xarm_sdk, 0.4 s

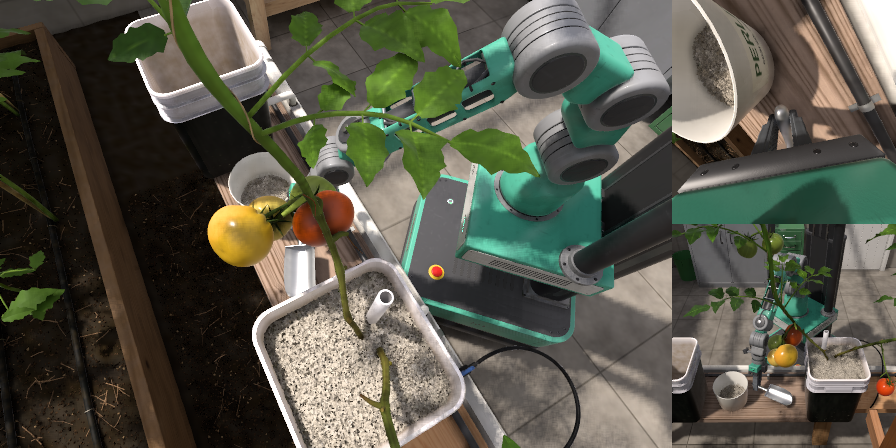R 559 204 53, 27 15 -95, -88 -36 -31, 21. Camera 382 553 886, 10 -41 -91, -95 -30 3
arm.set_servo_cartesian([559.4, 204.1, 53.4, -162.1, 2.3, -67.3])
arm.set_gripper_position(164)

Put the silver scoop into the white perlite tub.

arm.set_servo_cartesian([538.1, 181.2, 136.9, -158.8, 1.6, -47.6])
arm.set_gripper_position(0)
